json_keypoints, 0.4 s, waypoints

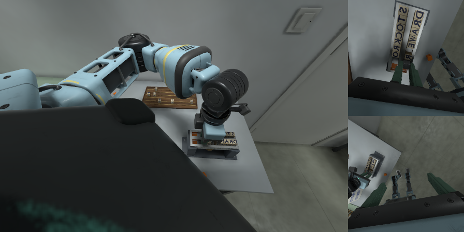R 402 -158 394, 0 0 -100, 0 -100 0, 110. L 378 137 115, 0 0 -100, -69 -72 0, 17. Base. Head 50 51. Camera 172 58 479, 41 48 -78, 76 -65 0
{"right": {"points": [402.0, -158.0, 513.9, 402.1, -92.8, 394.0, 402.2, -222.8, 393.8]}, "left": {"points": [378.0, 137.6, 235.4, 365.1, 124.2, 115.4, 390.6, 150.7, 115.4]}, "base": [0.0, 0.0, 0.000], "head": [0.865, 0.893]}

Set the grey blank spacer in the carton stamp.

{"left": {"points": [378.4, 136.5, 231.7, 371.3, 129.3, 111.7, 385.2, 143.7, 111.7]}, "base": [-0.1, 0.0, 0.000], "head": [0.863, 0.892]}
